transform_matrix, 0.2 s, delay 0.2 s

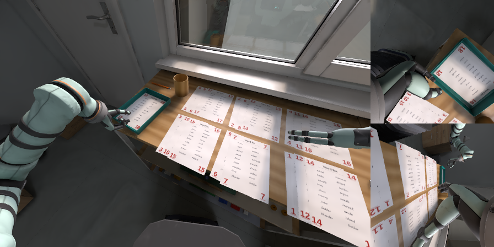R 447 -329 135, 58 0 -82, 0 100 0, 81, tips 13 -31 89, 18 110 89, 3 111 91. L 508 270 96, 76 -39 -53, 47 -24 85, 11, tips 13 -23 104, 12 -56 106, 5 -37 63. Base. Head 6 36. Camera 234 9 451, 59 9 -80, 10 -99 -3
right matrix: -0.818 -0.001 0.575 0.447 -0.001 1.000 0.001 -0.329 -0.575 0.000 -0.818 0.135; gripper: 0.081; thumb: 0.013 -0.031 0.089; index: 0.018 0.110 0.089; middle: 0.003 0.111 0.091
left matrix: 0.456 0.468 0.757 0.508 0.890 -0.241 -0.388 0.270 0.001 0.850 -0.527 0.096; gripper: 0.011; thumb: 0.013 -0.023 0.104; index: 0.012 -0.056 0.106; middle: 0.005 -0.037 0.063
base: 0.000 0.000 0.000
head: 0.107 0.628

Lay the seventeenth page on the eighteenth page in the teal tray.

right matrix: -0.818 -0.001 0.575 0.447 0.000 1.000 0.001 -0.329 -0.575 0.001 -0.818 0.135; middle: 0.003 0.110 0.091
left matrix: 0.457 0.469 0.755 0.507 0.889 -0.241 -0.389 0.270 -0.001 0.850 -0.527 0.147; gripper: 0.010; index: 0.013 -0.056 0.105; middle: 0.005 -0.036 0.062
